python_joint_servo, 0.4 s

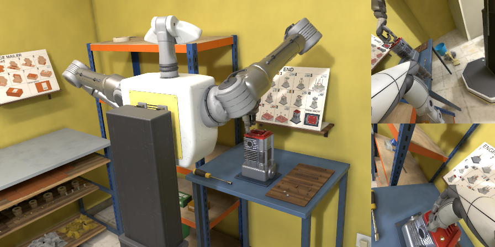R joints 111 39 -116 110 -125 34 -93, 555 -8 240, 0 0 -100, 84 54 0, 0, tips 18 42 122, 19 62 123, 7 47 80, -11 44 71. L joints 17 102 -67 141 81 -16 -36, 311 359 117, 0 0 -100, -30 95 0, 74, tips 9 10 133, 16 -112 134, 6 -47 81, -11 -43 72. Torso joints 874. Base. Camera -827 -788 817, 73 61 -31, 62 -78 -8
right.servo_j([1.939, 0.684, -2.023, 1.925, -2.178, 0.599, -1.630])
right.gripper.move(0.000)
right.move_thumb(0.018, 0.042, 0.122)
right.move_index(0.019, 0.062, 0.123)
right.move_middle(0.007, 0.047, 0.080)
right.move_ring(-0.011, 0.044, 0.071)
left.servo_j([0.297, 1.781, -1.170, 2.463, 1.410, -0.276, -0.627])
left.gripper.move(0.074)
left.move_thumb(0.009, 0.010, 0.133)
left.move_index(0.016, -0.112, 0.134)
left.move_middle(0.006, -0.047, 0.081)
left.move_ring(-0.011, -0.043, 0.072)
torso.move(0.874)
base.move(0.000, 0.000, 0.000)

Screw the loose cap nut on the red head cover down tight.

right.servo_j([1.929, 0.678, -2.005, 1.929, -2.183, 0.649, -1.585])
right.move_thumb(0.020, 0.063, 0.112)
right.move_index(0.023, 0.041, 0.111)
right.move_middle(0.007, 0.047, 0.074)
right.move_ring(-0.011, 0.044, 0.066)
left.servo_j([0.298, 1.781, -1.170, 2.462, 1.415, -0.276, -0.632])
left.move_index(0.017, -0.113, 0.134)
